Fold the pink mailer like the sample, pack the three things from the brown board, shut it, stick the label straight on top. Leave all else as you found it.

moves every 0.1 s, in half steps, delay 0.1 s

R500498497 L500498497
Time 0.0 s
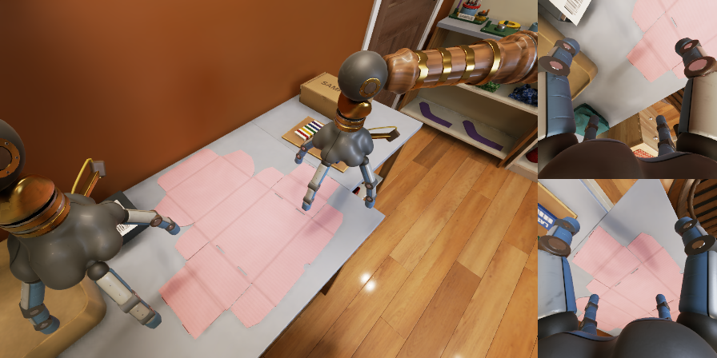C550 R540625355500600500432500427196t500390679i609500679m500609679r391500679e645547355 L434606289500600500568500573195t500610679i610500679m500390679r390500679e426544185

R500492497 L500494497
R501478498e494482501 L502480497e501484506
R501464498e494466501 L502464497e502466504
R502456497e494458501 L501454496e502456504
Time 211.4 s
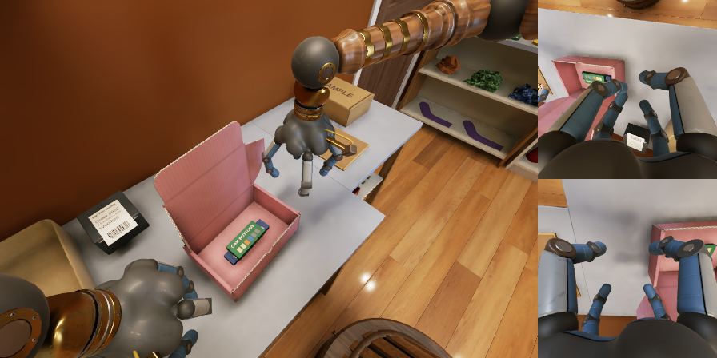C550 R521621360499600500400499498105t500438679i562500678m500562679r438500679e620541392 L465614276523594526510525404035t500542681i513500679m500487679r451501683e461559154

R550500587500504500500e556492505
R543502591501504499500e545488505
R534502593501504499500
R529502596500504500500
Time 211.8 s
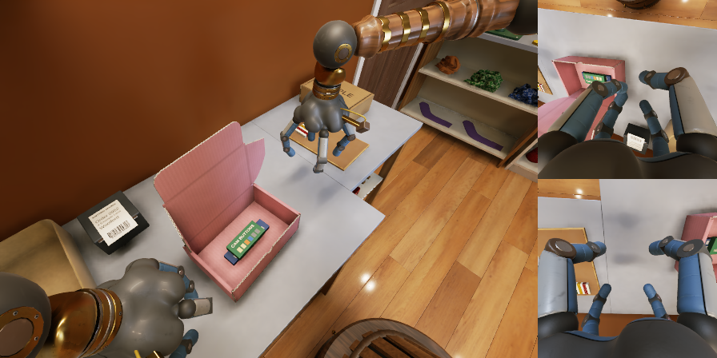C550 R532621380500600500400500500105t500438679i562500678m500562679r438500679e635539394 L465614276523594526510524404035t500542681i513500679m500487679r451501683e461559154

R526504599500504500500
R526504599501504499500e513490502
R526504599501504499500e506488503
R524504597503504500500e501494501
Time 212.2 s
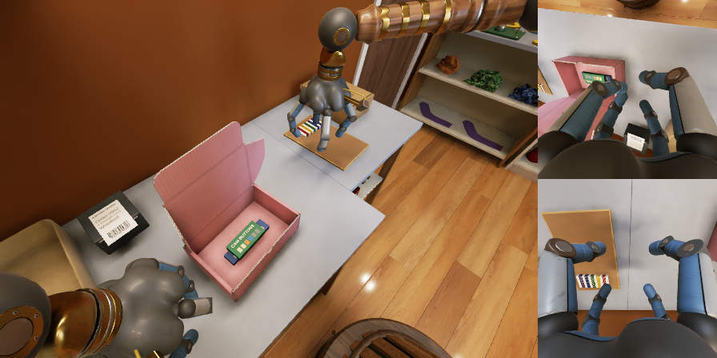C550 R538622401500600499400500503105t500438679i562500678m500562679r438500679e641537394 L465614276523594526510524404035t500542681i513500679m500487679r451501683e461559154

R523514593501504501500e497502500
R522528589501504501500e490510498
R519544583503504500500e480520496
R517550571503504500500e476524495
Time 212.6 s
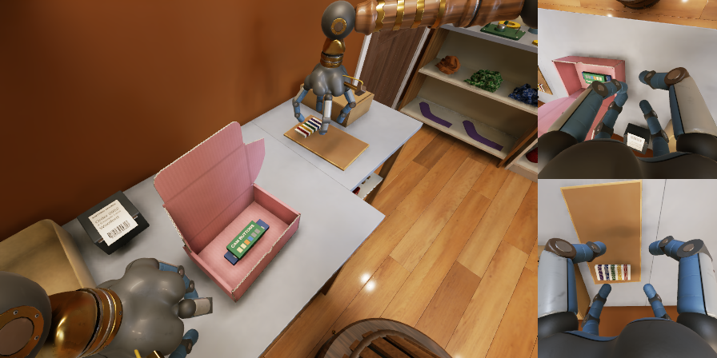C550 R543626423500600499400500506105t500438679i562500678m500562679r438500679e642537394 L465614276523594526510524404035t500542681i513500679m500487679r451501683e461559154

R512534543e483516496
hold
hold
hold
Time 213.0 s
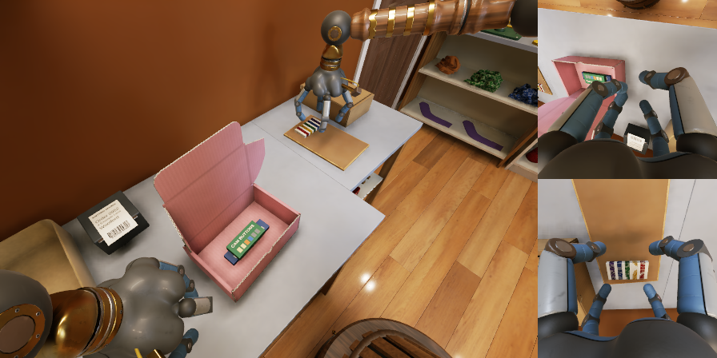C550 R545634433500600499400500508105t500438679i562500678m500562679r438500679e640540394 L465614276523594526510524404035t500542681i513500679m500487679r451501683e461559154

hold
hold
R500500497
R499500496
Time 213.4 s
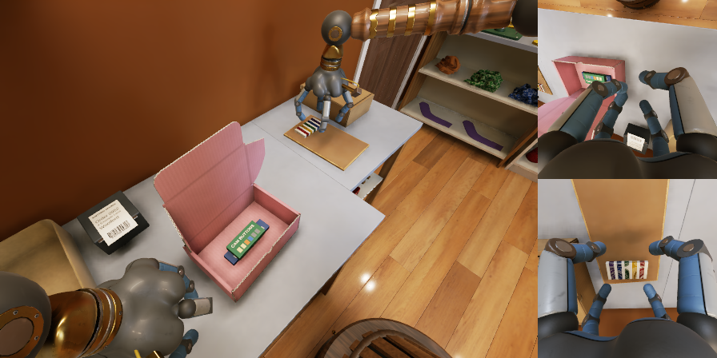C550 R545633433500600500400500508105t500438679i562500678m500562679r438500679e640540394 L465614276523594526510524404035t500542681i513500679m500487679r451501683e461559154

hold
hold
hold
R487512515500498500500
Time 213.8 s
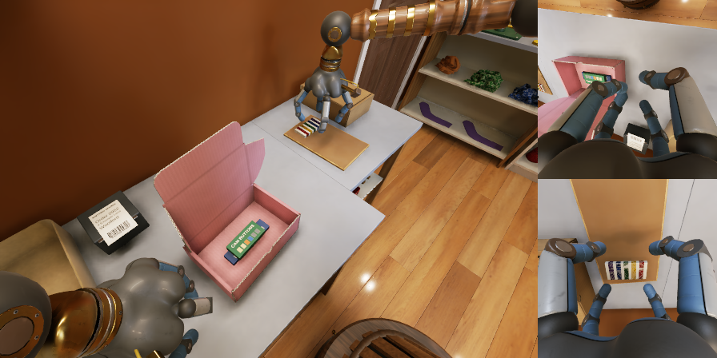C550 R545634433500600500400500508105t500438679i562500678m500562679r438500679e639540394 L465614276523594526510524404035t500542681i513500679m500487679r451501683e461559154

R473528530500496500500
R466534534500496500500
R469532534
R482532519501498501500
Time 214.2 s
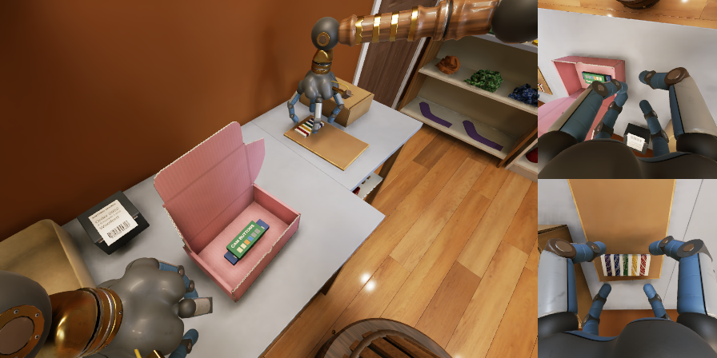C550 R539640439500600499400500505105t500438679i562500678m500562679r438500679e631543393 L465614276523594526510524404035t500542681i513500679m500487679r451501683e461559154

R496534504
R503532500e483514494
R501532499e480512494
R501520499
